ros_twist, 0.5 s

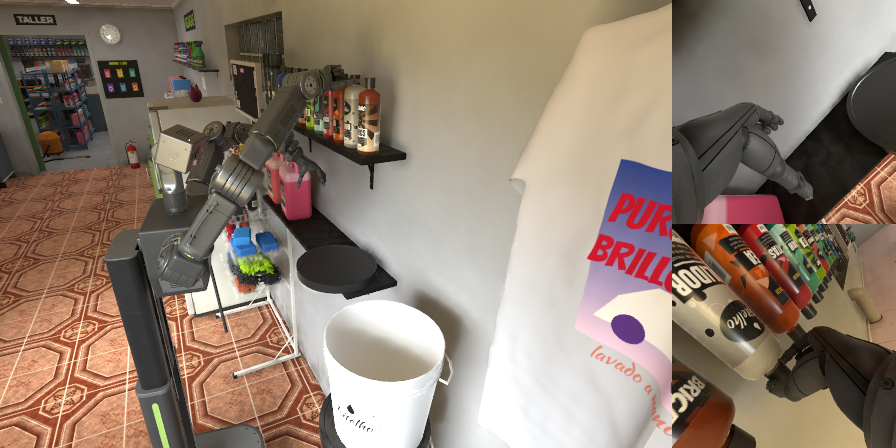R 589 -44 628, 99 4 10, -4 100 -1, 14, tips 15 20 104, 14 57 105, 5 38 53, -8 34 48, -18 34 43. L 506 211 239, 0 0 -100, -100 0 0, 81, tips 13 10 103, 18 -89 104, 3 -89 105, -11 -90 102, -24 -88 86. Camera 239 -1158 714, 23 88 -42, 97 -26 0

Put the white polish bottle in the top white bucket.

right_twist: {linear: {x: -0.006, y: 0.001, z: 0.009}, angular: {x: 0.00, y: 0.00, z: 0.00}}
right_gripper: {position: 0.000}
right_thumb: {thumb_x: -0.002, thumb_y: 0.002, thumb_z: 0.000}
right_index: {index_x: 0.000, index_y: 0.000, index_z: 0.000}
right_middle: {middle_x: 0.000, middle_y: 0.000, middle_z: 0.000}
right_ring: {ring_x: -0.002, ring_y: 0.002, ring_z: -0.002}
right_little: {little_x: 0.000, little_y: 0.002, little_z: 0.000}
left_twist: {linear: {x: -0.001, y: 0.000, z: 0.000}, angular: {x: 0.00, y: 0.00, z: 0.00}}
left_gripper: {position: 0.081}
left_thumb: {thumb_x: 0.000, thumb_y: 0.000, thumb_z: 0.000}
left_index: {index_x: 0.000, index_y: 0.000, index_z: 0.000}
left_middle: {middle_x: 0.000, middle_y: 0.000, middle_z: 0.000}
left_ring: {ring_x: 0.000, ring_y: 0.000, ring_z: 0.000}
left_little: {little_x: 0.000, little_y: 0.000, little_z: 0.000}
